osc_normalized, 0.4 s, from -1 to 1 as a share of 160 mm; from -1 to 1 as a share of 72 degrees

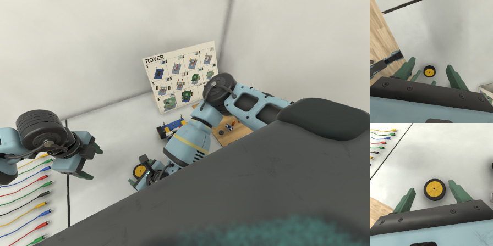R 378 46 806, 65 39 -65, 50 -86 0, 84. L 432 163 911, 1 0 -100, 88 -47 1, 78. Base. Camera 142 -34 1371, 52 -27 -81, -46 -89 0

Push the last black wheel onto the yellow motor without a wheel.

[0.036, -0.008, -0.167, 0.000, 0.000, 0.000, -0.54, 0.000, 0.000, 0.000, 0.000, 0.000, 0.000, -0.41, 0.000, 0.000, 0.000]
